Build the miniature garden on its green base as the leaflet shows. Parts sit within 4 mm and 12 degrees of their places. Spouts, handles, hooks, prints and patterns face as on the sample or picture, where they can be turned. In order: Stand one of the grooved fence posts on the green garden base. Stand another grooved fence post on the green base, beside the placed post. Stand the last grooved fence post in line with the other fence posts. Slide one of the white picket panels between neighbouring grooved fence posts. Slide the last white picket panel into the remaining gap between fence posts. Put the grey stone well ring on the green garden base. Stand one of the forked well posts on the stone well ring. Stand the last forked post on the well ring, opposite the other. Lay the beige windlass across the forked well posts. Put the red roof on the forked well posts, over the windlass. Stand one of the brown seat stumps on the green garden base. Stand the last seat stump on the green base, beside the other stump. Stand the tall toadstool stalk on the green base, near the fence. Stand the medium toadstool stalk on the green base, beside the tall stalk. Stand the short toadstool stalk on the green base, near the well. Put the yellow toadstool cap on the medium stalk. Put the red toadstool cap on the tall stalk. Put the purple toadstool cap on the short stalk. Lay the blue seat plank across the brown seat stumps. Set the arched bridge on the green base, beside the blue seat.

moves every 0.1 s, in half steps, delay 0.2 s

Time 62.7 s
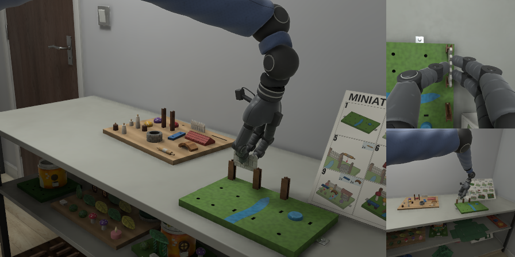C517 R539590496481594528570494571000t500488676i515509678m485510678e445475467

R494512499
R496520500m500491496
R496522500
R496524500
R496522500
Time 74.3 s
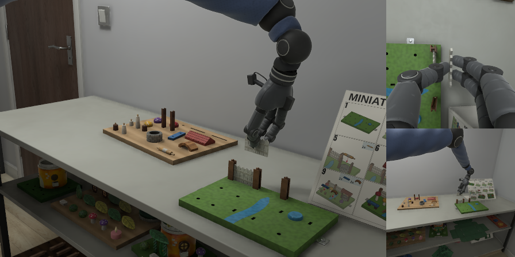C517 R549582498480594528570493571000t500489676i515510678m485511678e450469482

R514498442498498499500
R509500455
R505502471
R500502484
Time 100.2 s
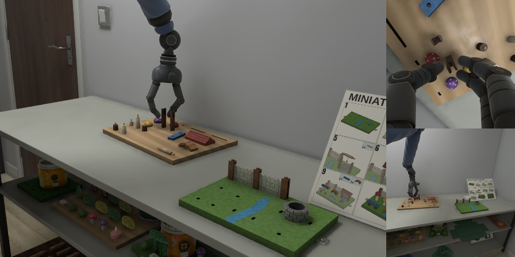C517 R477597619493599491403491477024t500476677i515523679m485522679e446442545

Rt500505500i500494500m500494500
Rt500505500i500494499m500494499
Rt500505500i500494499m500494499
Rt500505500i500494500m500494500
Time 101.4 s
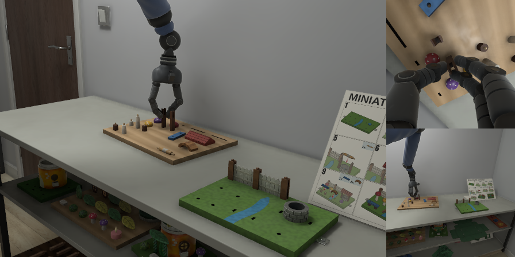C517 R477597619493599491403491477004t500485676i515515679m485508677e446442545

R497490501i500486494
R497482501i500485494
R498474499
R497472498
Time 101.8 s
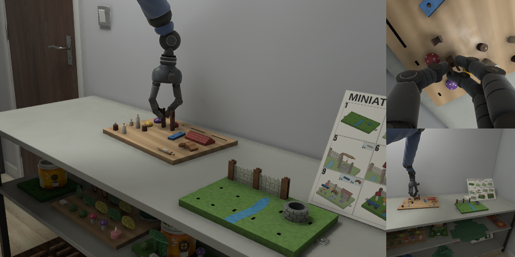C517 R477596619493599491403491477000t500487676i515515679m485502675e445441545

R497474498
R497478501
R497486501
hold
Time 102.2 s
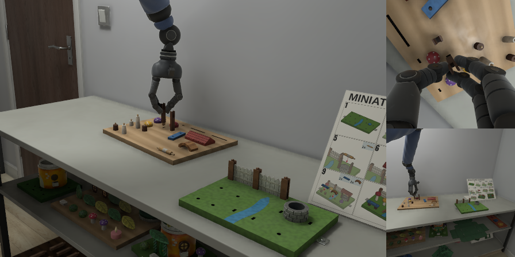C517 R477592619493599491403491477000t500487676i515515679m485502675e444438543

hold
R499480497
R500462496
R502442488
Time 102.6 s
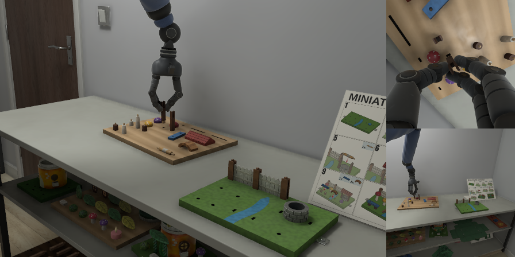C517 R477591619493599491403491477000t500487676i515515679m485502675e443437543

R506430476
R518420460
R528418442
R534428427
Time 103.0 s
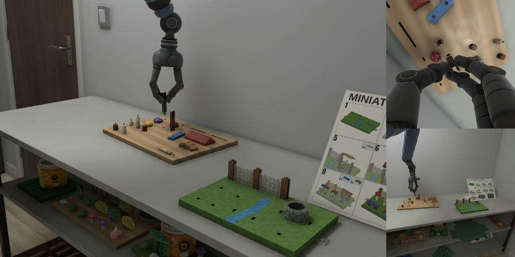C517 R478578615493599492403492477000t500487676i515515679m485502675e439430535

R539440419497498501500
R543450412
R545458408
R546468406
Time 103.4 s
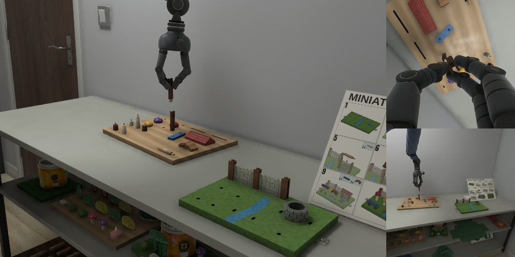C517 R487564599493599492403491477000t500487676i515515679m485502675e434424522

R547472405
R546478402497500501500
R546482402t500509496i500484494
R548484403497498501500
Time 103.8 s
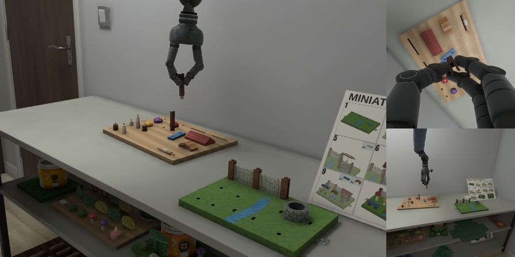C517 R497557579492599492403491477000t500487676i515515679m485502675e431422511

R548486403
R549490401
R546492402
R547494400497498498500
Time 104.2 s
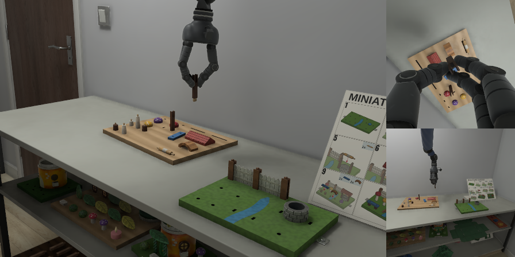C517 R508555557491599491403489476000t500487676i515515679m485502675e429422504

R549496401
R548498403
R546500402
R547502400497500501500
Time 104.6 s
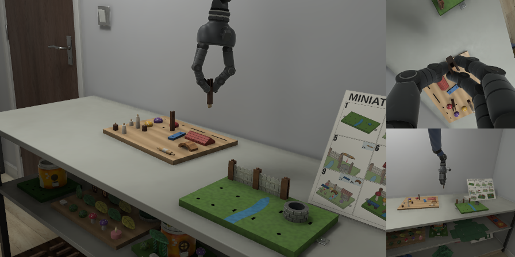C517 R519554536491599490404489475000t500487676i515515679m485502675e430423500

R546502402
R547506405498498499500
R546508402
R546512402
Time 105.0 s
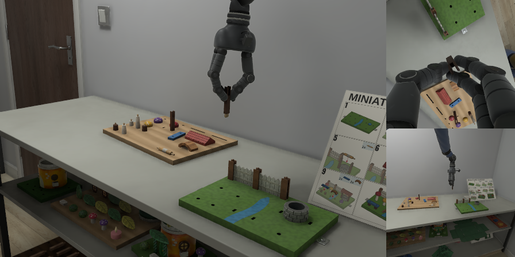C517 R530555515490599490404488475000t500487676i515515679m485502675e433427498

R545514404
R545520404498498499500
R545526404
R545534408
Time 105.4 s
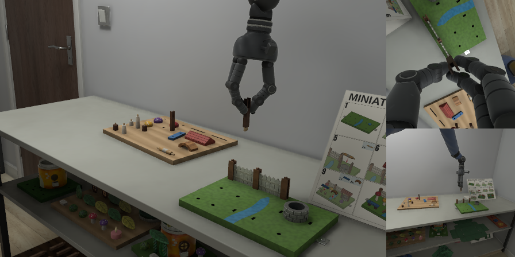C517 R540559494490599490404488475000t500487676i515515679m485502675e438435497

R541542411498500499500
R537554418
R533564425
R524568445
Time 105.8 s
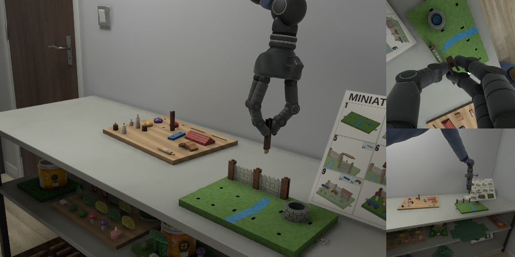C517 R551567474489599489404487474000t500487676i515515679m485502675e446449496

R514566462497500498500
R506554481i500483493
R500542491
R497528496
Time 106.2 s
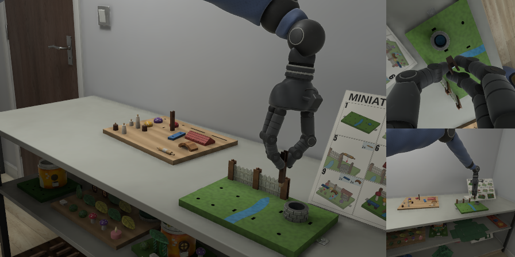C517 R556582463489599488404486474000t500487676i515515679m485502675e452463494

R496516500
R497506501
hold
hold
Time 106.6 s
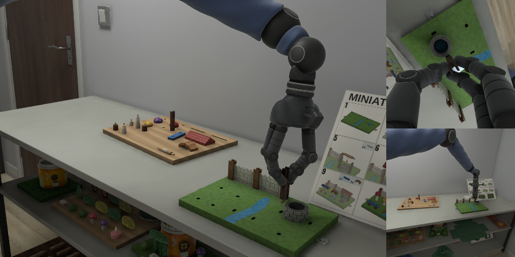C517 R557588462490599488404487474000t500487676i515515679m485502675e452465493

hold
R495502502
R495506502503500499500
R495510502
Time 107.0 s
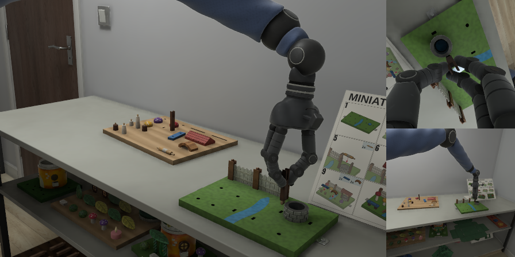C517 R557589462490599488404487474000t500487676i515515679m485502675e452466493

R495512502501502498500
R496510503
R495506502
R496504500
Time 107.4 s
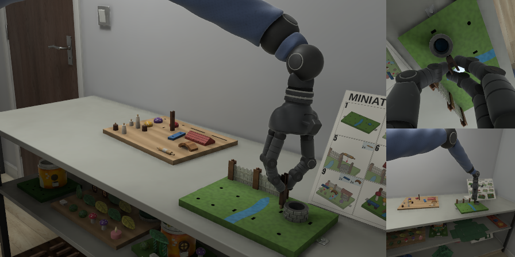C517 R557592463490599489404488475000t500487676i515515679m485502675e453467492

R496504500
R496506500
R496504500
R496502500
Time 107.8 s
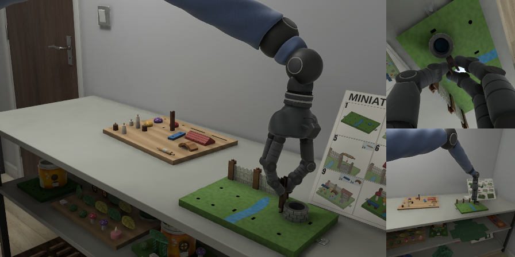C517 R557594463490599489404488475000t500487676i515515679m485502675e453468492

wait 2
R496500500t500511496i500481492m500497499
R496502500t500518492i500476489m500492496
R496506500i500475488m500492496
R496508500t500519491m500493496
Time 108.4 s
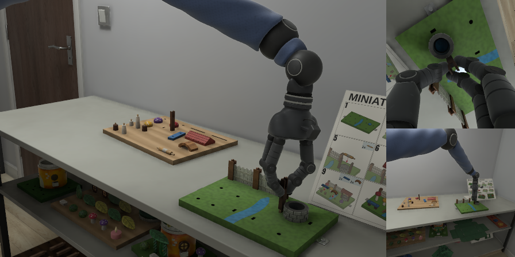C517 R557595463491599489404488475000t500487676i515515678m485501674e453469492

R496508500
R496508500
R494510499
R494510499
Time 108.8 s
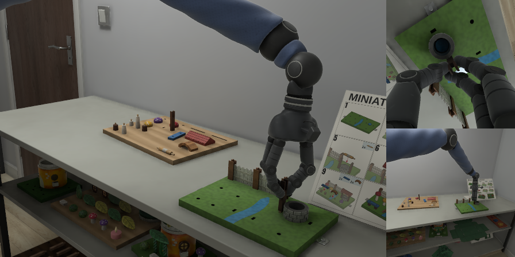C517 R557596463491599488404488475000t500487676i515515678m485499673e453470492

hold
hold
R495502502
R495498502t500513494i500480491m500496498
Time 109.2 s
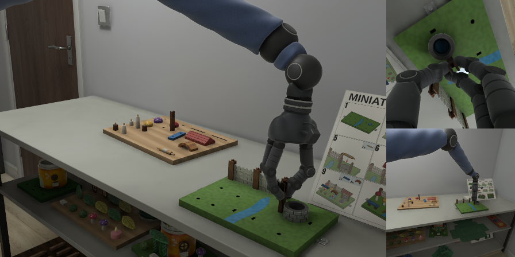C517 R557597463491599488404488475000t500488676i515515678m485499673e454470492

R496498500t500505498i500493497m500499499
R496496500t500499500i500501500m500501500
Rt500498500i500502500m500502500
Rt500497500i500502500m500503500
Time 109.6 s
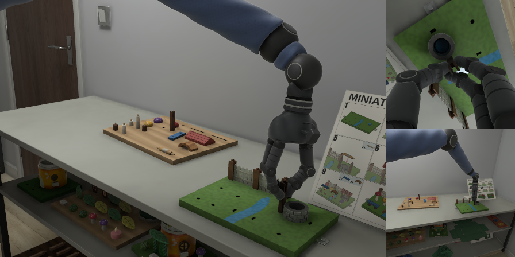C517 R557597463491599489404488475000t500487676i515516678m485499673e453470492

Rt500496500i500503500m500504500
Rt500491500i500507499m500515503
Rm500517504
Rt500495501i500502500m500515504
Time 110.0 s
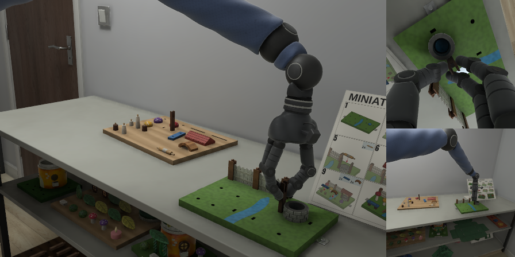C517 R557597463490599489404488475005t500483676i515519679m485503673e453470491

R495496502m500509502
Rm500505501
R495496502
hold
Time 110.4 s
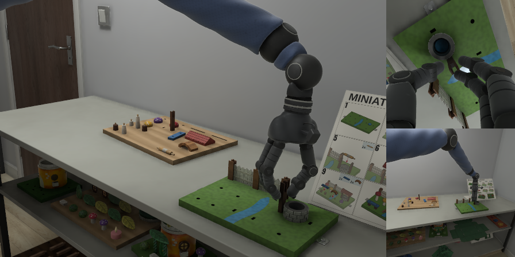C517 R557597463490599489404488475022t500477677i515523678m485519677e453470491

hold
hold
R496480500t500499500m500501501
R495462502
R491446511
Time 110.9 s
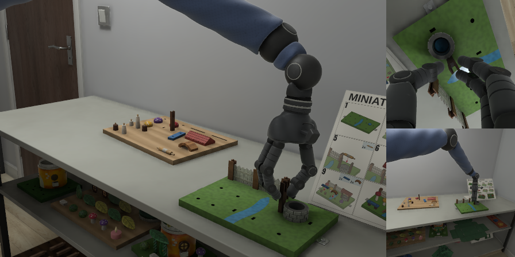C517 R556596463490599489404488475022t500477677i515522678m485521678e453469491

R485440523
R472450553
R459466580
R453476593
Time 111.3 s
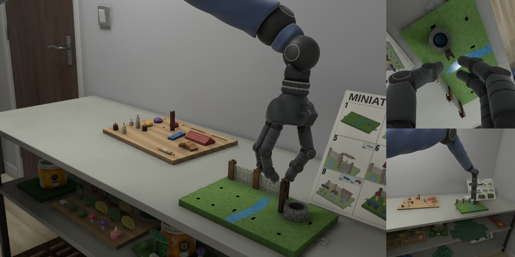C517 R554585469491599489404488475024t500476677i515522678m485522679e449459493

R451482596502500501500
R450488593i500501500
R450490593503502499500
R452490594
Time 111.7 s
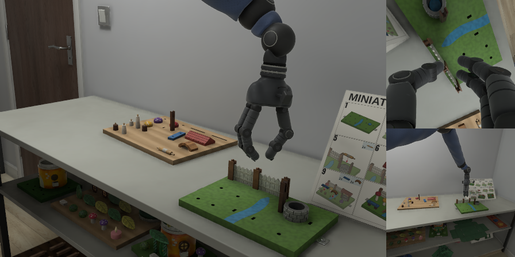C517 R544582489491599489404489475024t500476677i515522678m485522679e444447494

R451492596
R451494596
R451494596
R452494594
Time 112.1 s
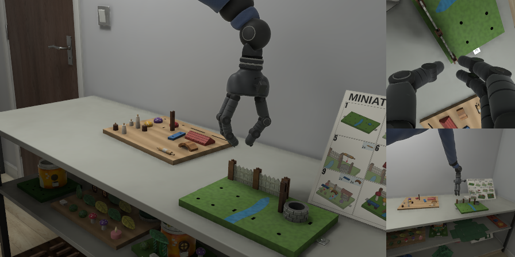C517 R534581510492599489404490476024t500476677i515523678m485522679e441441495

R451494592502502501500
R451496592
R452496594
R452496594
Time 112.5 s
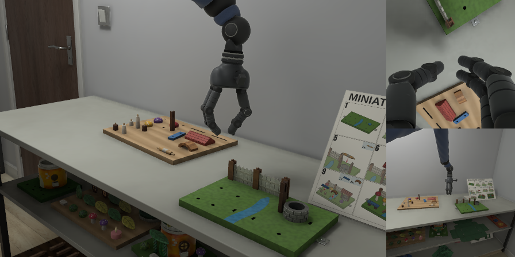C517 R524581530492599489403490476024t500476677i515523678m485522679e440438498

R450496593503500499500
R450496593
R450496593502502501500
R452498594502502501500
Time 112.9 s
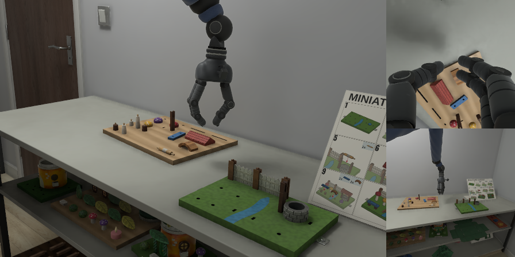C517 R513581551493599490403490476024t500476677i515523678m485522679e440437502

R452498594
R452496594
R450496593
R450498593503502499500
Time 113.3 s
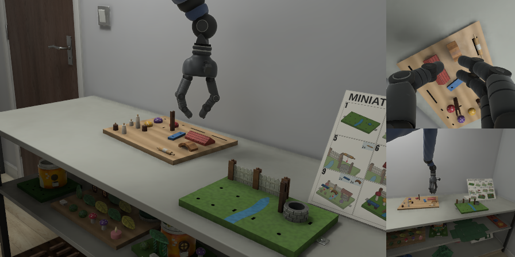C517 R503581572493599490403490477024t500476677i515523678m485522679e442436511

R451500592
R453498593
R453500593
R456500583
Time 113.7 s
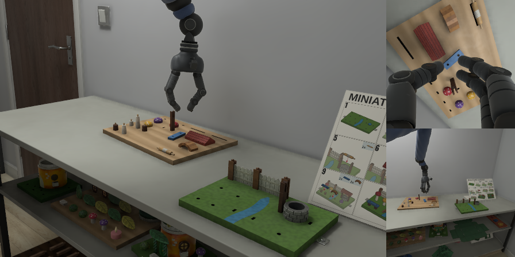C517 R493581592493599490403491478024t500476677i515523678m485522679e443437522

R465502567
R473504549
R480508532
R488510516
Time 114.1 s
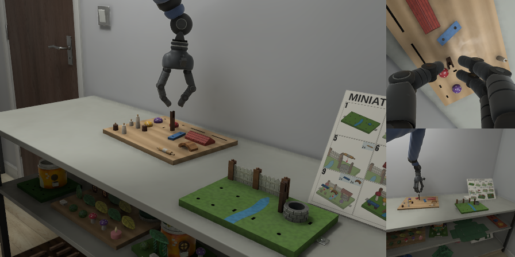C517 R486583608493599490403491477024t500476677i515523678m485522679e444437532

R495512504
hold
hold
hold
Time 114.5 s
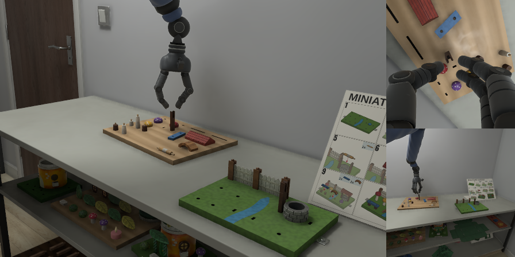C517 R485586610493599491403491478024t500476677i515523678m485522679e445439534

hold
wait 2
R498498499
R499498497
hold
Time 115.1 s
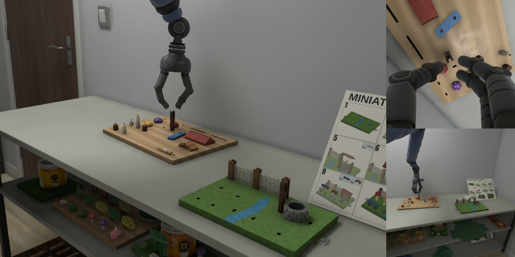C517 R485586610493599491403491477024t500476677i515523678m485522679e445439534

hold
hold
R496508500
R497520498501502498500
R498532499
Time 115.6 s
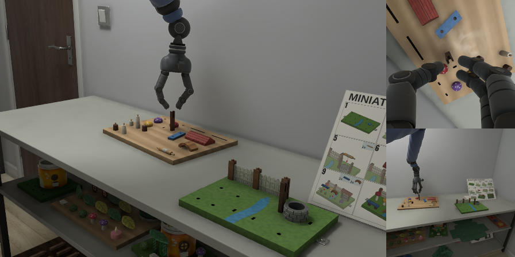C517 R485586610493599491403491477024t500476677i515523678m485522679e445439534

R499536497
R498532499
R498522499
R498514499
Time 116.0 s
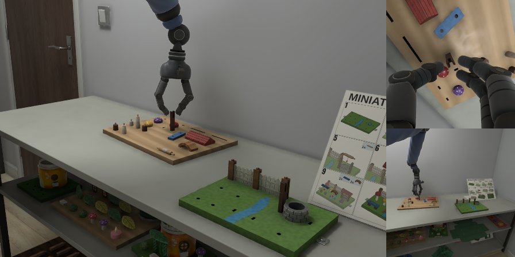C517 R485594610493599491403491478024t500476677i515523678m485522679e447443535

R497508498
hold
hold
Rt500505500i500495500m500495500
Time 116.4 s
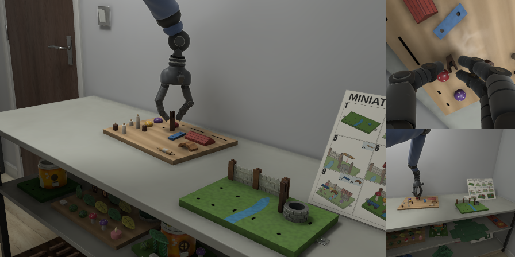C517 R485597610493599491403492478024t500476677i515523678m485522679e448445536

R498498499t500506500i500494500m500494500
Rt500506500m500494500
Rt500506500i500494500m500494500
Rt500506500i500494500m500494500
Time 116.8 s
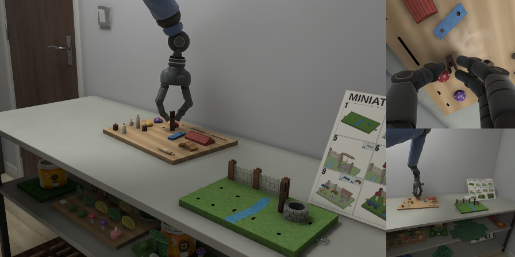C517 R485597610493599492403492478014t500481677i515518679m485517679e448445536

Rt500506500i500494500m500494500
Rt500501499i500499499m500493499
Rt500504498i500496498m500497499
Rt500508496i500492496m500496497
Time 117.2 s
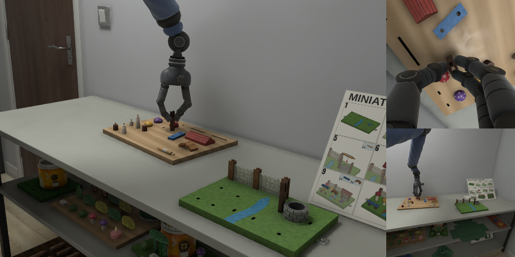C517 R485597610493599492403492478006t500485678i515516679m485511679e448445536

Rt500513495i500488496m500494497
R496494500t500514494i500487495m500493496
R496488500m500495498
R498482499t500511496i500486495
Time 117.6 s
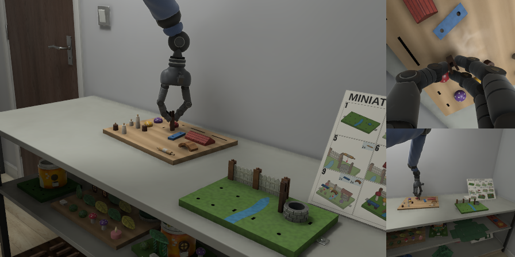C517 R485597610493599492403492478000t500488676i515516679m485504675e448445536

R498476499
R498474499
R497474501
R497478501
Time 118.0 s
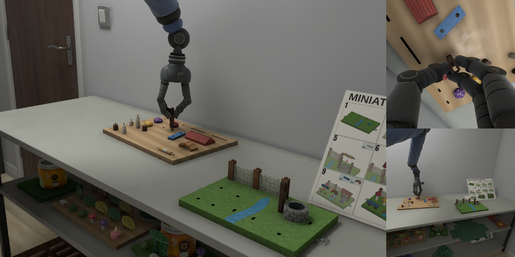C517 R485593610493599492403492478000t500488676i515516679m485503675e447443535

R497486501
R497494498
R497496498
hold
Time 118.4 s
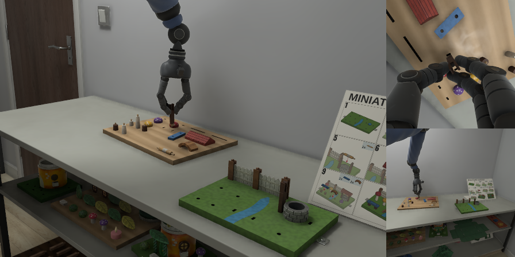C517 R485591610493599492403492478000t500488676i515517679m485503675e446442534

R498494499
R499480497i500485494
R498464495
R504446484
R512436470
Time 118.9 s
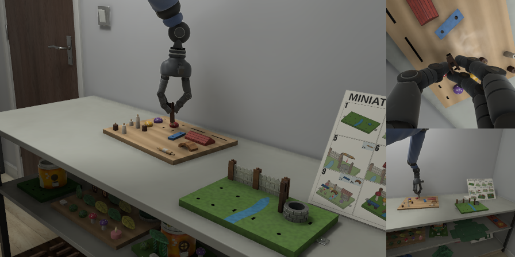C517 R485587609493599492403492478000t500488676i515516679m485503675e445440533

R524432449
R535436430
R541444418497498501500
R544454413
